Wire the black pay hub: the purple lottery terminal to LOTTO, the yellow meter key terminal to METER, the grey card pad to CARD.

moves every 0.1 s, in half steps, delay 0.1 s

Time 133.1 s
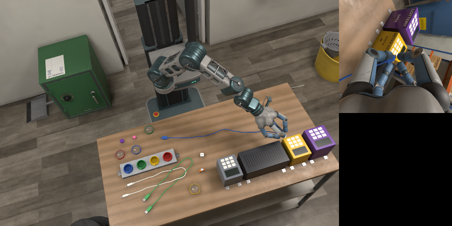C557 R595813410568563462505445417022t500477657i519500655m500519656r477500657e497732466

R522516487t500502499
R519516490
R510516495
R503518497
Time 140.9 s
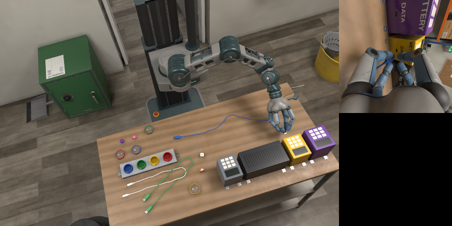C557 R603830427523560423443444439023t500477657i519500656m500519655r477500657e538753491

R468454511503464503500i497500499m500497499r507499497
R470456501501462503500t500505498i496500499m500496499r508499497
R471458491502462501500i496500498m500496498r509499496
R471458480502462501500t500505497r509499496
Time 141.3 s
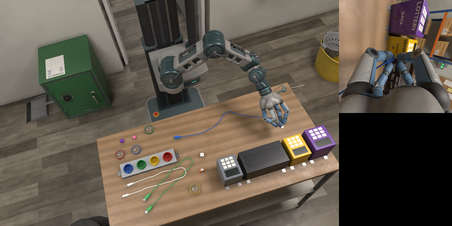C557 R597821429542561433462444426019t500478657i516500654m500516654r478500656e521739488

R475462471501462503500m500498499r509499496
R481470460503462503500r508499497
R487478450504462501500t500505498r508499496
R496486438502462501500r508499496
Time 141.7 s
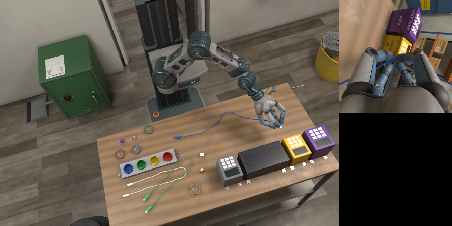C557 R593813423557562447484445418017t500478656i514500653m500514653r478500656e504730479

R504494435500464500500r508499496
R517504440500474500500r508499497
R528514451502484501500r508499497
R532520467502492501500t500504499i501500501m500502501r506499498
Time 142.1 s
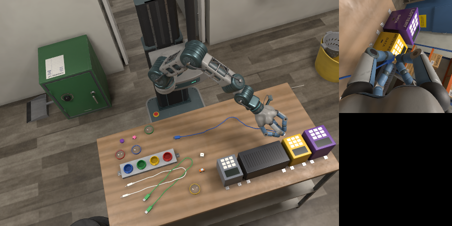C557 R595813412567563460502445417017t500478656i514500653m500513653r478500656e498732468

R525518480i502500501m500503501r506499498
R513516490t500503499i503500501m500503501r505499498
R505514498t500502499i505500502m500505502r503499499
R500510500r503499499
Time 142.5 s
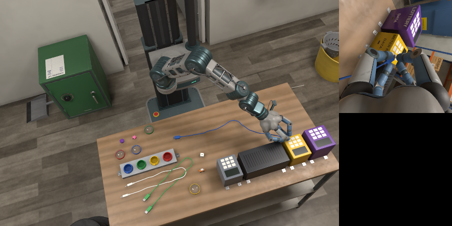C557 R600817408568563462505445416020t500477657i516500654m500516654r478500656e503736463

Ri502500501r503499499
Rm500501501r503499499
Rr503499499
Rr503499498
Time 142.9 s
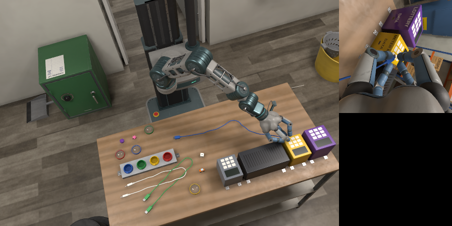C557 R600818408568563462504445417023t500477657i519500655m500519656r477500657e503737463

Rr503499499
R500502500
R500506500
R500510500
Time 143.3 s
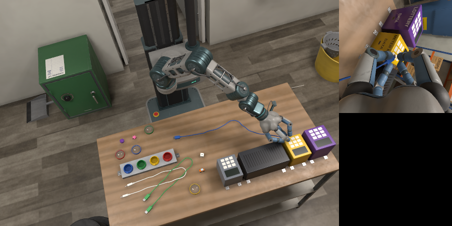C557 R600818408568563462504445417023t500477657i519500655m500519656r477500657e503737463

R500512500
R500512500
hold
Rt500501500r503499499
Rr503499498
Ri499500500m500499499r504499498
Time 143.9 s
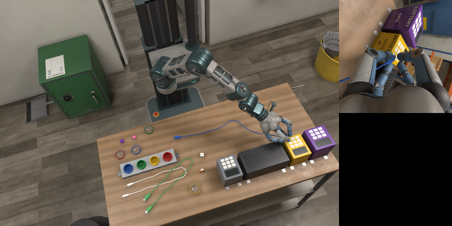C557 R600818408568563462504445417022t500478656i519500655m500519656r478500656e503737463

Rr503499499
R500510500r503499499
Rt500503499i498500499m500498499r505499498
Rt500505498i496500498m500495498r508499497
Ri495500498r508499497
R500508500r508499497
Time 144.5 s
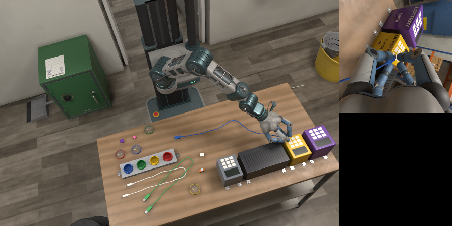C557 R600818408568563462504445417020t500478656i517500654m500517654r478500656e503737463

R500506500i498500499r508498497
R500504500r508498497
R500502500r508498497
R500496500r508498497
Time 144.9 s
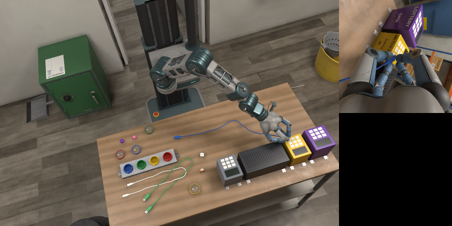C557 R600818408568563462504445417017t500478656i513500653m500514653r478500656e503737463

R499488504r508498497
R494486521500502500500t500504499i502500501m500501501r507498498
R488488541498506499500t500502500i505500502m500504502r503498499
R489492551498518499500t500502500i506500503m500505503r502499500
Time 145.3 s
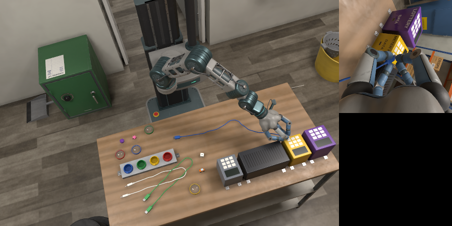C557 R599817411567563461504445416018t500477657i514500653m500514654r478500656e502736464

R490496552500530500500m500504502r502499499e515488555
R496500550500534500500t500503499i502500501r503498499
R495502545500536500500i499500499m500500499r505498497
R499508540499538502500t500504498i498500499m500498499r507498497
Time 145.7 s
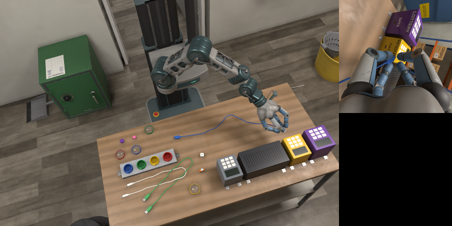C557 R596816421559563449487445417022t500477657i519500656m500518656r477500657e504733474

R504512538499538502500i497500499m500497499r508498497
R508518533500538500500t500505498i497500499m500496499r508498497
R510524530498538499500t500506497i496500498m500496498r509498496
R515530523497536501500t500505498i499500499m500499499r507498497
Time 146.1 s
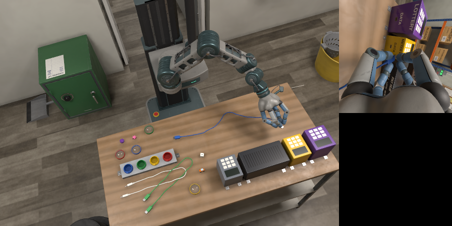C557 R597819428543563436466445424018t500478657i515500654m500515654r478500656e514735484

R519532516497536501500i499500499m500499499r508498496
R521536506500536500500t500504498i501500500m500501500r507498497
R520540497500536500500t500505498i499500500m500500499r508498497
R518542481500530500500t500504498i501500500m500501500r507498497
